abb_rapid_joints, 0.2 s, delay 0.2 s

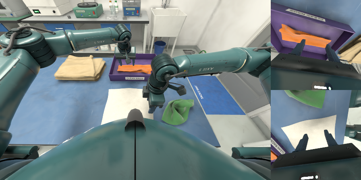R joints 91 33 -94 128 -92 84 6, 310 -68 98, 0 5 -100, -100 0 0, 56. L joints 94 15 -98 72 -101 74 -120, 604 52 114, 33 -1 -94, 0 100 -1, 70. Torso joints 344. Base. Head 0 52. Camera 105 0 466, 62 0 -78, 0 -100 0
T_ROB_R: MoveAbsJ [90.6,32.6,-93.6,128.4,-91.6,84.2,5.6], vmax, fine, tool0;
T_ROB_R: g_MoveTo 55.5;
T_ROB_L: MoveAbsJ [93.6,15.4,-97.6,72.2,-100.9,73.9,-120.4], vmax, fine, tool0;
T_ROB_L: g_MoveTo 69.8;
Set_torso [344.2];
Set_base [0.0,0.0,0.0];
Set_head [-0.1,51.5];

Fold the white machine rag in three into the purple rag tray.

T_ROB_R: MoveAbsJ [90.4,32.5,-93.8,128.4,-92.0,84.1,5.7], vmax, fine, tool0;
T_ROB_L: MoveAbsJ [93.7,17.6,-97.9,77.2,-101.2,75.3,-112.7], vmax, fine, tool0;
T_ROB_L: g_MoveTo 66.8;
Set_base [-0.1,0.1,0.0];
Set_head [-0.2,51.5];
